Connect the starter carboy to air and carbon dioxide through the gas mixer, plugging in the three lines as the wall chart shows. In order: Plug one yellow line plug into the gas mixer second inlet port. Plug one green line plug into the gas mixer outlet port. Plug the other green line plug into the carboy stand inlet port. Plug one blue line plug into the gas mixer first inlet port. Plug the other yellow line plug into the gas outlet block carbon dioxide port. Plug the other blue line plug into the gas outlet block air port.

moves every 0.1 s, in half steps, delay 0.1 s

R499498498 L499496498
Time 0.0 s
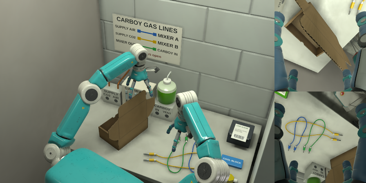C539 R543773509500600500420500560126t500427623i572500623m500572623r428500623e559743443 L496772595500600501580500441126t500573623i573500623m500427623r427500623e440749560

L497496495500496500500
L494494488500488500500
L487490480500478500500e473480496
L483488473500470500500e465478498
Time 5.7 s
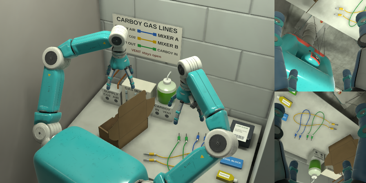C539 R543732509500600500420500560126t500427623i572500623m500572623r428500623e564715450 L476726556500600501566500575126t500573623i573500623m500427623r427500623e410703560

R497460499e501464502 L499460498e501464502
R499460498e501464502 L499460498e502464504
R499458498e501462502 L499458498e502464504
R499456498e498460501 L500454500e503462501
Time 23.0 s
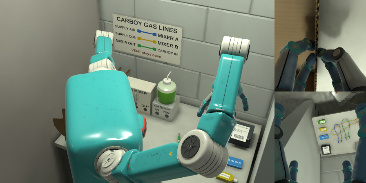C539 R561678448500600500484500599126t500427623i572500623m500572623r428500623e535659391 L439839596500600501465499594002t500499620i515500623m500483623r491500621e452726634

hold
Lt500498497i503500499m500496500r495500502
Lt500511499i508500499m500492499r491500500
Lt500511499i508500499m500492499
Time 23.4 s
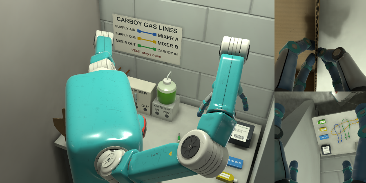C539 R561678448500600500484500599126t500427623i572500623m500572623r428500623e535659391 L439839596500600500465499594005t500500620i517500623m500482623r489500622e452726634

Lt500512499i508500498m500492498r491500500
Lt500516501i511500500m500489500r488500501
Lt500521504i510500501m500492501r487500502
Li506500502m500496501r489500501
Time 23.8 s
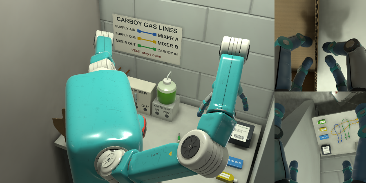C539 R561678448500600500484500599126t500427623i572500623m500572623r428500623e535659391 L439839596500600501465499594038t500522620i529500622m500470622r476500622e452726634

Lm500499501r493500501
hold
hold
L500486500
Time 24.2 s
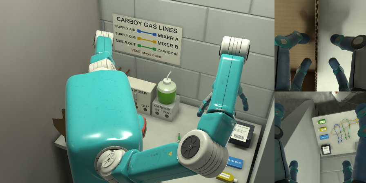C539 R561678448500600500484500599126t500427623i572500623m500572623r428500623e535659391 L439839596500600501465499594049t500531623i531500623m500469623r469500623e452726634

L500470500
L500454500
L502442499500498500500
L514438502503492501500
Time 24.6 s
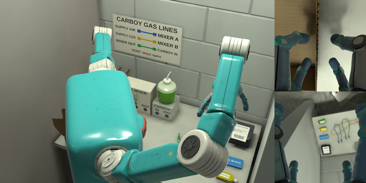C539 R561678448500600500484500599126t500427623i572500623m500572623r428500623e535659391 L439832596499600501465499594049t500531623i531500623m500469623r469500623e450720634

L529442503506484503500
L549454504509474504500
L564466501512470505500
L562480497510474506500
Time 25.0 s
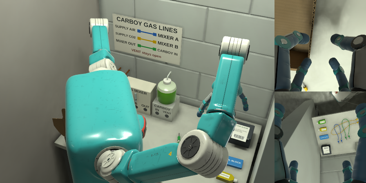C539 R561678448500600500484500599126t500427623i572500623m500572623r428500623e535659391 L447821597497600506451493587049t500531623i531500623m500469623r469500623e448708633

L554490492507480505500e542510507
L550494492506484503500e565516504
L554496492507482505500e574514504
L571500486508478507500e574528500
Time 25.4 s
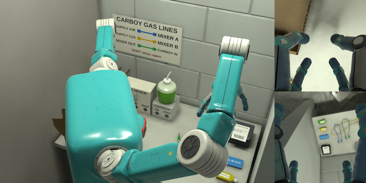C539 R561678448500600500484500599126t500427623i572500623m500572623r428500623e535659391 L459819595492599511439487578049t500531623i531500623m500469623r469500623e457709634

L588504475509474509500e580542497
L594508465509472509500e591548489
L593512458507472510500
L589516454507472510500
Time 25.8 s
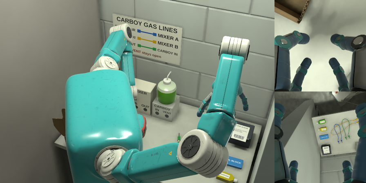C539 R561678448500600500484500599126t500427623i572500623m500572623r428500623e535659391 L478821589483598514425478563049t500531623i531500623m500469623r469500623e474717633

L585520447507472510500
L580522441507474510500
L575524436506474511500
L571526434505474509500
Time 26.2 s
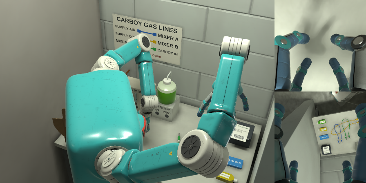C539 R561678448500600500484500599126t500427623i572500623m500572623r428500623e535659391 L497826577473595515416469545049t500531623i531500623m500469623r469500623e496727624

L568528431505472509500
L560530428504472512500e561546435
L552530430504472512500e550544436
L544530437503474510500e538542442
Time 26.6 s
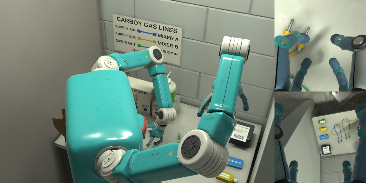C539 R561678448500600500484500599126t500427623i572500623m500572623r428500623e535659391 L511833562462592511412460525049t500531623i531500623m500469623r469500623e511737611

L532528445503476510500
L524526456502480508500
R497496499 L518522466500484504500
L509520478499490503500
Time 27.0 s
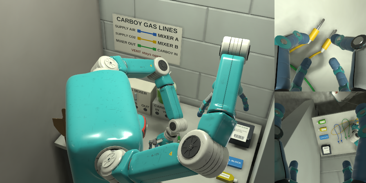C539 R561678448500600500484500599126t500427623i572500623m500572623r428500623e535659391 L518839551454589505412454509049t500531623i531500623m500469623r469500623e517746599

L504516487
L502508495
hold
hold
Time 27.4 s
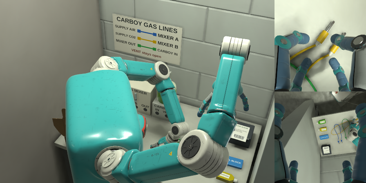C539 R561678448500600500484500599126t500427623i572500623m500572623r428500623e535659391 L519842548453588503412453507049t500531623i531500623m500469623r469500623e518749596

Lt500499500i498500500m500502500r501500500
Lt500487503i490500501m500508502r510500501
Lt500482499m500514497
Lt500474490i489500500m500518494r511500500
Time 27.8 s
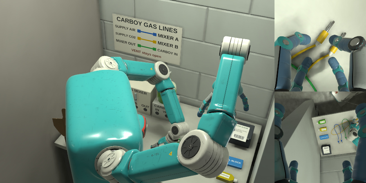C539 R561678448500600500484500599126t500427623i572500623m500572623r428500623e535659391 L519842548453588503412453507038t500524625i527500624m500472624r473500624e518749596

Lt500470479m500517493r507500499
Lt500474479m500516491
Lt500480481m500515490
Lt500484483m500515490
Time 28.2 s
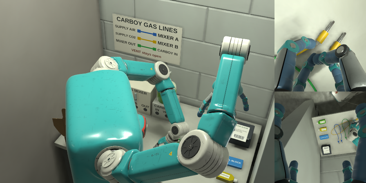C539 R561678448499600500484500599126t500427623i572500623m500572623r428500623e535659391 L519842548453588503412453507000t500491605i519500623m500489618r481500623e518749596

Lt500487486m500515490
Lt500493487m500514489
Lm500514489
Lm500514489
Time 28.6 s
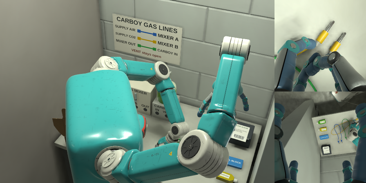C539 R561678448500600500484500599126t500427623i572500623m500572623r428500623e535659391 L519842548453588503412453507000t500481594i518500623m500494613r481500623e518749596

Lt500496492m500513488
L498498501m500512488
L492504502500498500500m500512488
L483512502500496500500m500511488
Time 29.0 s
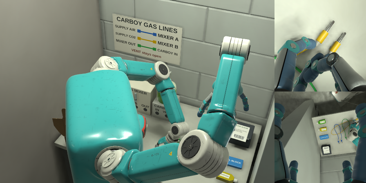C539 R561678448499600500484500599126t500427623i572500623m500572623r428500623e535659391 L519842548453588503412453507000t500479586i518500623m500500607r481500623e518749596

L477520503500494500500m500511487
L475524504t500498499
L479526504500496500500t500498500m500510487
L487526500m500510487
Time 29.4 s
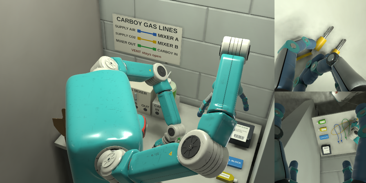C539 R561678448500600500484500599126t500427623i572500623m500572623r428500623e535659391 L514847549453588502412453504000t500478585i518500623m500501603r481500623e516752597

L493520499500498500500m500510487
L496514500m500510487
hold
Lm500509487
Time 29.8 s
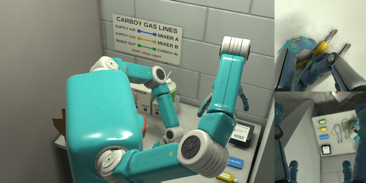C539 R561678448499600500484500599126t500427623i572500623m500572623r428500623e535659391 L513852549453588501412453502000t500478584i518500623m500502601r482500623e514756596

hold
hold
hold
hold
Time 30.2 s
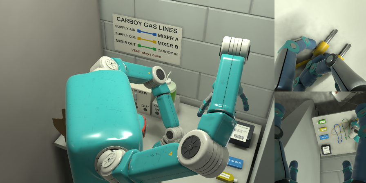C539 R561678448500600500484500599126t500427623i572500623m500572623r428500623e535659391 L513852549453588501412453502000t500477582i518500623m500502600r482500623e514756596

Li492500500m500509487r508500500
Li485500494r514500494
Li484500493r515500493
Li483500490r516500491
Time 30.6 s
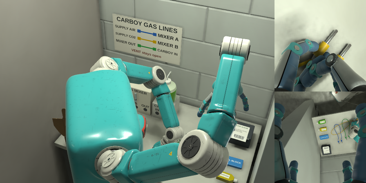C539 R561678448500600500484500599126t500427623i572500623m500572623r428500623e535659391 L513852549453588501412453502000t500477582i512500622m500502599r488500622e514756596

Li484500490r516500490
hold
hold
hold
hold
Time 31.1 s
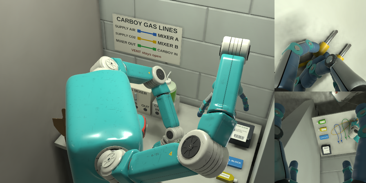C539 R561678448500600500484500599126t500427623i572500623m500572623r428500623e535659391 L513852549453588501412453502000t500476581i511500622m500503598r489500622e514756596

L496484502500502500500
L497468506500508500500
L495458516501518497500
L491454522500530500500
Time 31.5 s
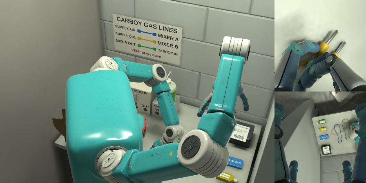C539 R561678448499600500484500599126t500427623i572500623m500572623r428500623e535659391 L513847550453588503412453506000t500476581i511500622m500503598r489500622e514753597

L489454531500536500500e514458513
L487456536500538500500
L484458542500538500500
L482460548501538502500
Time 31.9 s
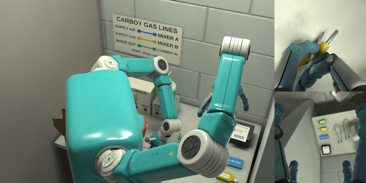C539 R561678448499600500484500599126t500427623i572500623m500572623r428500623e535659391 L511838557456589515417454530000t500477581i511500622m500504597r489500622e517745601

L481462550500538500500
L478466554500536500500
L476470558500536500500
L474472559500538500500
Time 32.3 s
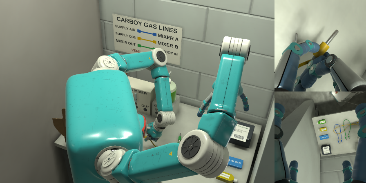C539 R561678448499600500484500599126t500427623i572500623m500572623r428500623e535659391 L507831569462589527428453552000t500476581i511500622m500504597r489500622e515737607

L470476560502538499500
L470482560502538499500e481468528
L470486560501538502500e478472527
L470490559501536502500e474478527
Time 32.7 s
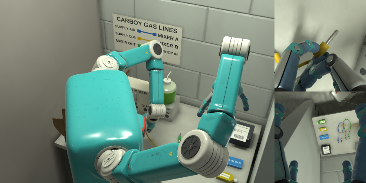C539 R561678448499600500484500599126t500427623i572500623m500572623r428500623e535659391 L501826583472588537446453570000t500476581i511500622m500504597r489500622e511729614

L468496560500536500500e473480525
L467500558500538500500e460488532
L468504555500538500500e438502541
L468508555500538500500e426508543
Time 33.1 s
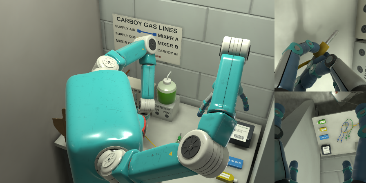C539 R561678448499600500484500599126t500427623i572500623m500572623r428500623e535659391 L495826596483588544468453582000t500477581i511500622m500504597r489500622e504725620

L469514552499538498500e425510537
L470516551499536498500e432502531
L471518549500536500500e437500526
L472522546500538500500e434506521
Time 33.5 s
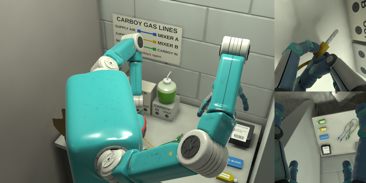C539 R561678448500600500484500599126t500427623i572500623m500572623r428500623e535659391 L489829608496588547492453588000t500476581i511500622m500504597r489500622e488727628

L475524542499538498500e437506517
L476524542499538498500
L482524539501538497500e462502509
L485524537502536499500e465504507
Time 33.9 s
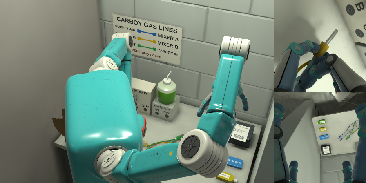C539 R561678448500600500484500599126t500427623i572500623m500572623r428500623e535659391 L483836618512588546521453586000t500477581i511500622m500504597r489500622e474728632

L490526537500530500500e475504504
L494524537500524500500
L498518530500514500500
L502512521
